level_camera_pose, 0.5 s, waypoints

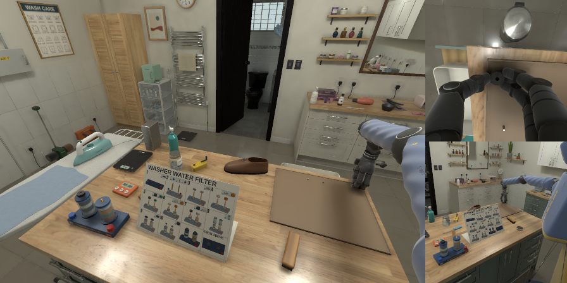R 791 750 801, 0 100 0, -34 0 -94, 20, tips 0 -22 176, 15 22 178, -15 19 178. Base. Camera 780, 0 51 86, 100 1 0
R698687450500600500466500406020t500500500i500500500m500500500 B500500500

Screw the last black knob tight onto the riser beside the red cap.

R696683450500600500467500406005t500510496i500491497m500491496
